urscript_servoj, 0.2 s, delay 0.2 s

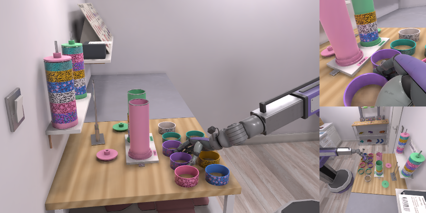R joints -17 76 169 -58 -47 139, 834 118 31, 71 19 -68, 26 -97 0, 93, tips 15 -7 122, 21 101 120, 4 102 123, -12 103 120, -29 100 100. Torso joints 593. Base. Camera 1061 1104 611, -13 -93 -34, -99 14 0
servoj([-0.2970, 1.3270, 0.169, -1.0146, -0.8260, 2.4299])
rq_move(0)
set_thumb([0.015, -0.007, 0.122])
set_index([0.021, 0.101, 0.120])
set_middle([0.004, 0.102, 0.123])
set_ring([-0.012, 0.103, 0.120])
set_little([-0.029, 0.100, 0.100])
set_torso([0.593])
set_base([0.000, 0.000, 0.0000])

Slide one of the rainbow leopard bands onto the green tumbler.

servoj([-0.2970, 1.3278, 0.169, -1.0130, -0.8267, 2.4278])
rq_move(28)
set_thumb([0.015, -0.002, 0.122])
set_index([0.021, 0.094, 0.122])
set_middle([0.004, 0.095, 0.123])
set_ring([-0.012, 0.098, 0.120])
set_little([-0.029, 0.097, 0.101])
